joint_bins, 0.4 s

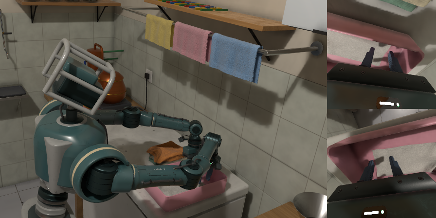R joints 79 11 -79 50 -99 88 127, 598 -81 53, -2 9 -100, -100 -2 2, 43. L joints 84 -3 -93 31 99 -79 -57, 610 5 49, -2 -17 -98, 100 0 -2, 40. Torso joints 394. Base. Camera -287 -1049 927, 51 77 -39, 85 -52 8

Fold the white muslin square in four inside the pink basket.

127 119 122 113 123 128 125 101 121 126 133 118 131 133 118 104 128 128 128 128
